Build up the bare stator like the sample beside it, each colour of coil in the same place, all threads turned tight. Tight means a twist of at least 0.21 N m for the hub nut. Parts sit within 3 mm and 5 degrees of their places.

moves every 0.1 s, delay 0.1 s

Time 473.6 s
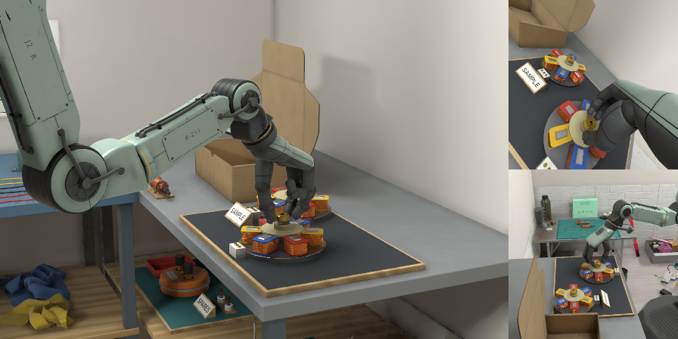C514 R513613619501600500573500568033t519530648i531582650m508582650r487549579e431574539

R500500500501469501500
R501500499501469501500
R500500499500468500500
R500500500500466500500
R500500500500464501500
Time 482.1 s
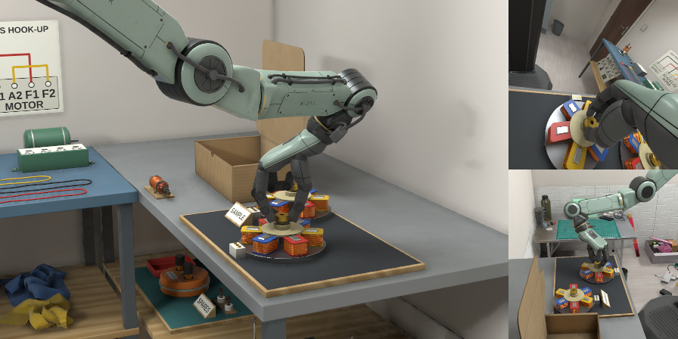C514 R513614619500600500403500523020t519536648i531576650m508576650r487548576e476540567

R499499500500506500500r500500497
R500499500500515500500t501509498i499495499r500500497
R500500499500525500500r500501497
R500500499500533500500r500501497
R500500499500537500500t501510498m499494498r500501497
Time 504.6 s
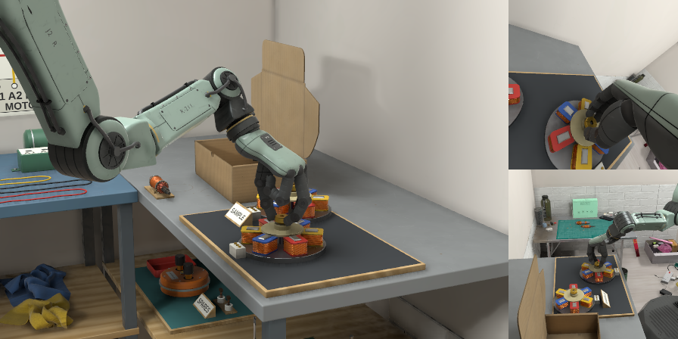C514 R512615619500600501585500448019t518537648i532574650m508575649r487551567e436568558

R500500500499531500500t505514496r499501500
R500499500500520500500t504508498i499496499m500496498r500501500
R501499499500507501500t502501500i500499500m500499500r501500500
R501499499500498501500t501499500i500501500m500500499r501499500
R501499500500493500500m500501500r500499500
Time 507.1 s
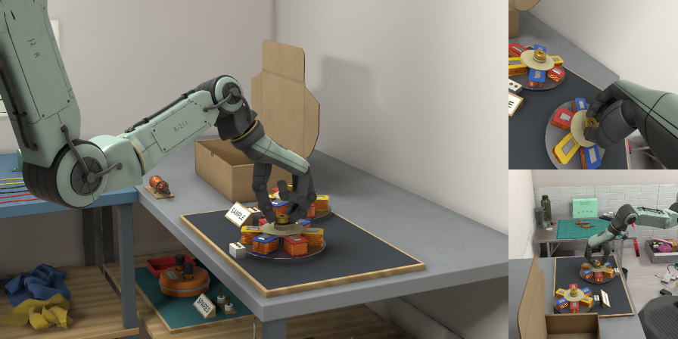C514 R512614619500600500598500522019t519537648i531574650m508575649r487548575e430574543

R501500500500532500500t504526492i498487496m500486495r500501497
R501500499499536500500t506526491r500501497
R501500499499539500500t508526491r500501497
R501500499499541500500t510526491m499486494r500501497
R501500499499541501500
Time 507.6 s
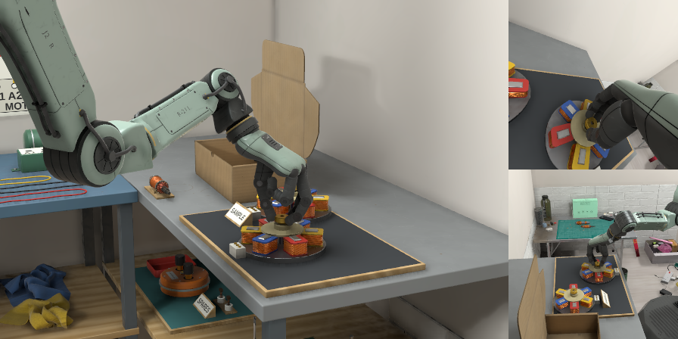C514 R513614619500600500591500458017t513537648i532572649m509576650r487549570e435569555

R501500499499537501500
R500500498500531500500t511526491i497491496r499502499
R500500498500519500500
R500499499500507501500t514527491i497490496m499486494
hold
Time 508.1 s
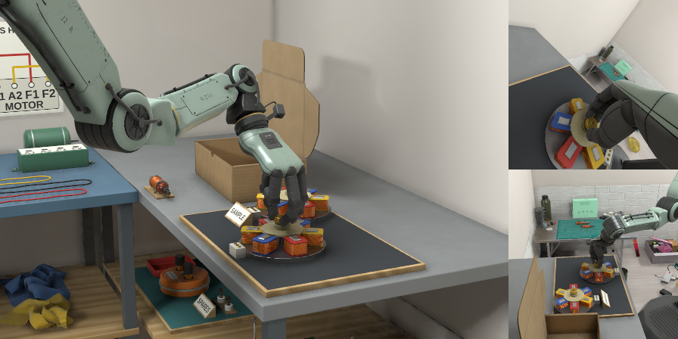C514 R513614619501600500557499418017t513537648i531572649m508575650r486552568e444559570

hold
R500499499500498500500t509517496i498493498m500492497
R501499499500496500500t501503500i500499500m500499500
R501499500500494500500t499500500i500501500m500501500
R500500500501491500500t500500499m500501500
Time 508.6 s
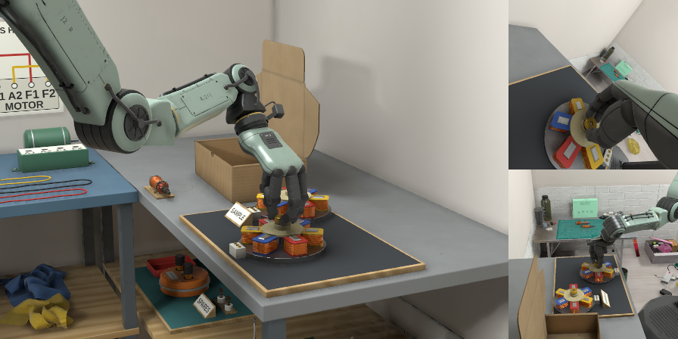C514 R513614619500600499561499420019t513535648i532573650m508575650r486552568e444559570

R500501500501488500500t501500500i500501500m500502500
R500500500500484500500t501500500i500501500
R500500500500477500500t500497500i500504500m500504500
R499500501500470500500t503494500i500508500m500506500r500498505
R499501500500466500500t505494500i499507500r501497508
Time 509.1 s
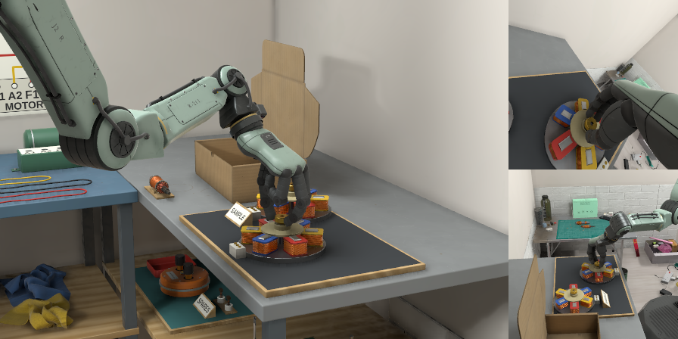C514 R513614619500600500583500444025t513533648i532576650m508579650r486552568e439565563

R500500500501465500500t505497500i499505500r501497508
R500500499501466500500r500499506
R499500499501467499500t502503500i500499500m500498500r500500505
R499500500501472499500t501506501i500495501m500495500
R500500500501478500500t501509501i500491501m500495500r500500502
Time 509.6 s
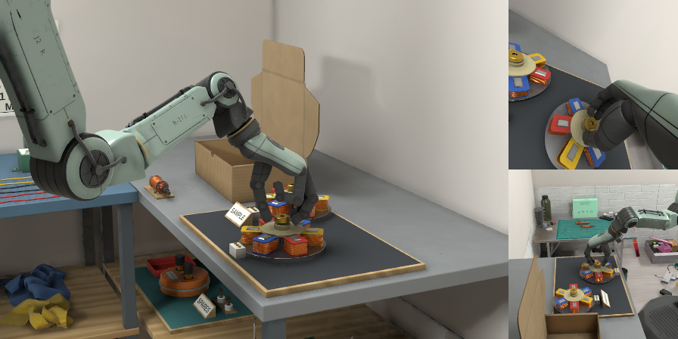C514 R512614619500600499600500510031t519531648i531581650m508581650r486549579e430573545

R500500500501484500500t500504500i500495500m500495500
R500500500500489500500t500505500i500495500m500495500
R500500500500495500500t500504499i500497499m500498499
R500500500t501510497i499494498m500497498r500500497
Rt501516495i499492497m500495497r500500496
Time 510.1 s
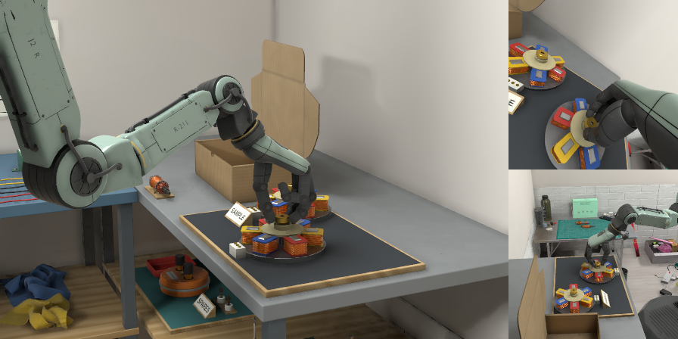C514 R512614619500600500596500527021t519535649i531575650m508576650r486549580e430574543

hold
R500499500500502500500m500494498r500500497
R501499500500511500500t502518495i498491497m500493497r500500497
R501499500500522500500m500492497r500500497
R501499500500531500500t503521494i498490497m499491497r500501497
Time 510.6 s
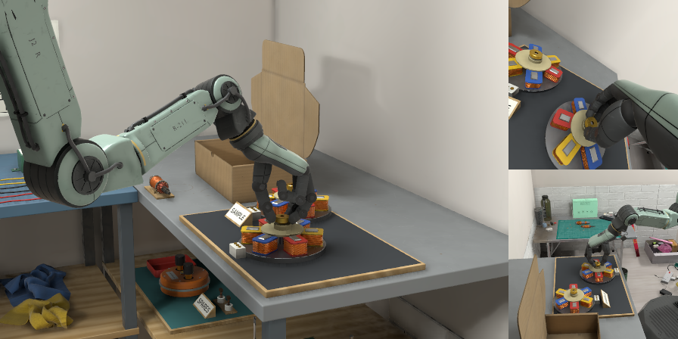C514 R512614619500600500599500516019t518537648i531573650m508576649r486549574e430573543

R501499500500535500500t505522493i498489497m499490496r500501497
R501500500499537500500t507524492m499489496r500501497
R501500499499540500500t508526491i497489496m500487495r500501497
R501500498499542501500t509527490m500486494r500501497
R500500496499539501500t508526491
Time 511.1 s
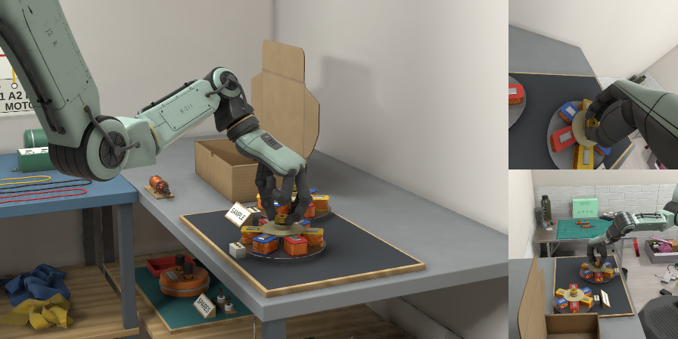C514 R513614620501600501586500449017t517538648i531570649m508577650r486550569e436568558

R500500496499533501500i498491497r500501498
R498500496499523501500
R496499495499511501500t500524491m498483493
Rt496521492m498481492
hold
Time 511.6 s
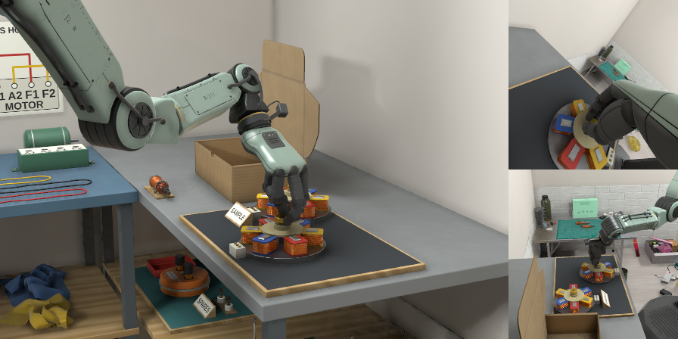C514 R514614620501600500557499418007t527545647i530565648m509577650r486551567e444559571

Rt495517493i499494498m499485494
hold
Rt495512495i499496498m499489495r500500501
Rt493498500i501506501m499497498r500498505
R495502498t491482503i501515502m500507500r500497508
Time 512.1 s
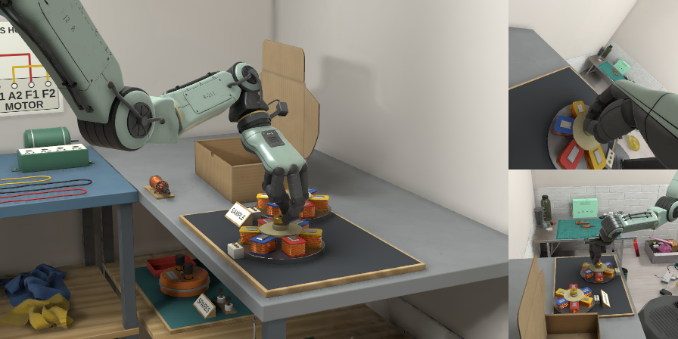C514 R514614619501600500557499418001t528550645i529565647m508575650r486551567e444559570

Rt491476504m500510500r500499507
R496499499500498501500t490474504i501515502m500510501r500499507
R498494499500496501500t492481501m500506500r500500506
R500483500500493501500t498495500m500501500r500499504
R501473500500490500500t501502500i500502500
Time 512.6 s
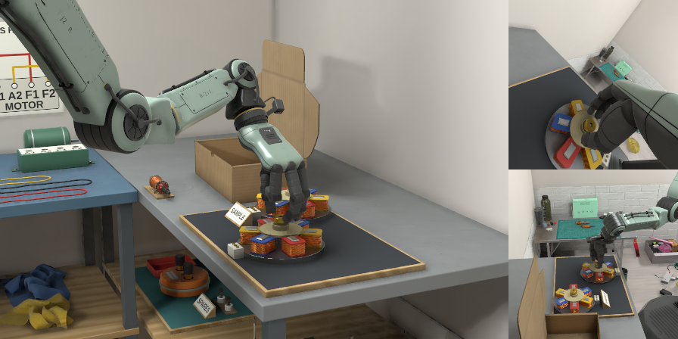C514 R513610619500600500561500421045t517522649i531585650m508586650r486549579e443560569

R500468500500488500500t502505500
R499468500500487500500
R500474500500490500500
R500484500499493500500
R500492500
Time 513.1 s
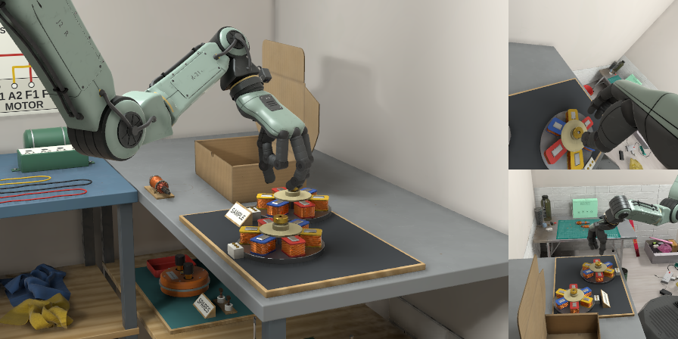C514 R513596619500600500575500434040t519526649i531586650m508586650r486548580e441562567

R500497501500499500500
hold
hold
hold
hold
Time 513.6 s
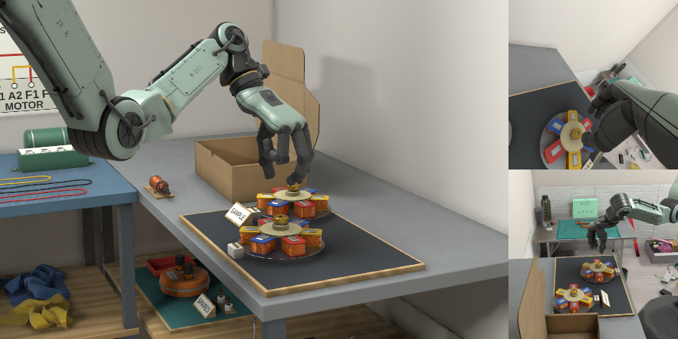C514 R513594619500600500576500435040t519526649i531586650m508586650r486548580e441562567

hold
hold
hold
hold
hold
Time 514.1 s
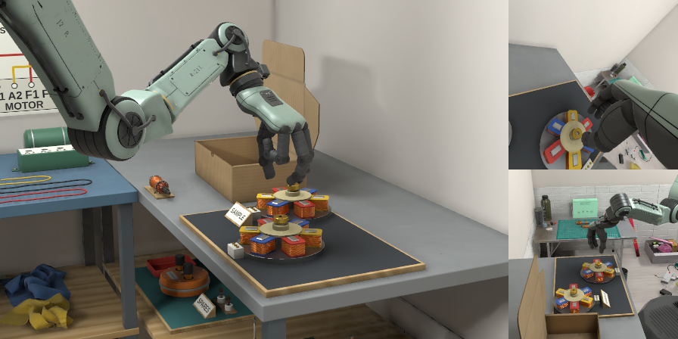C514 R513594619500600500576500435040t519526649i531586650m508586650r486548580e441562567

done
